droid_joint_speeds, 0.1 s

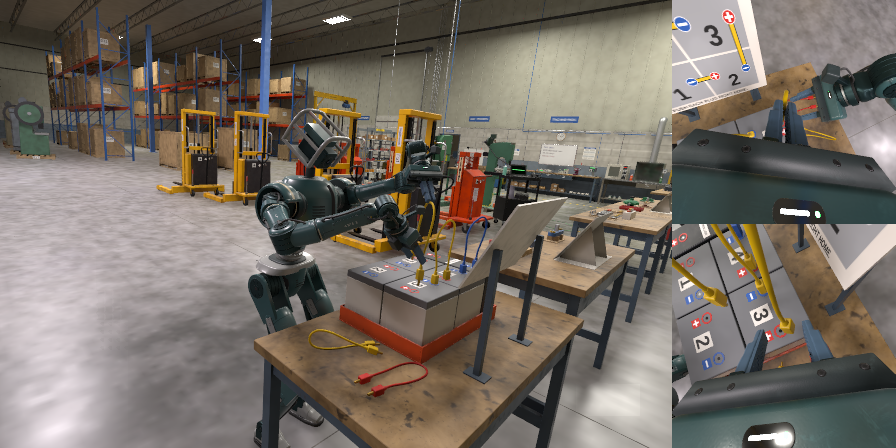R joints 80 43 -59 83 98 -77 -28, 582 -159 333, 27 59 -76, 91 -42 0, 50. L joints 108 9 -70 69 84 -75 19, 576 -76 509, 51 -49 -71, -70 -72 -2, 6. Torso joints 378. Base. Camera 981 -1222 665, -54 81 -22, 82 56 7

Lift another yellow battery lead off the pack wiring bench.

[0.00, 0.00, 0.00, 0.00, 0.00, 0.00, 0.00, 0.55, -0.07, -0.20, 0.05, -0.38, 0.09, 0.08, -0.48, 1.00, 0.000, 0.000, 0.000, 0.00]
